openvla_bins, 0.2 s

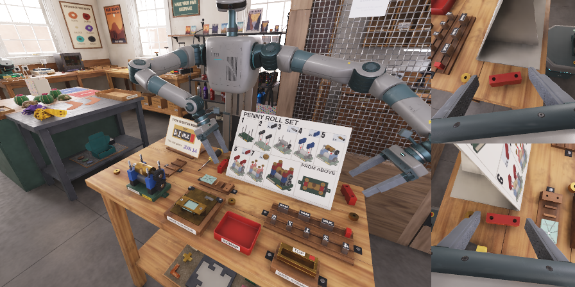R 24 55 906, 46 87 20, -44 42 -79, 93. L 525 141 711, -67 58 46, 20 -46 87, 104. Base. Camera 538, -1 -89 -46

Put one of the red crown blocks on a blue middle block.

131 146 135 128 128 128 185 128 128 128 128 128 128 206 128 128 128
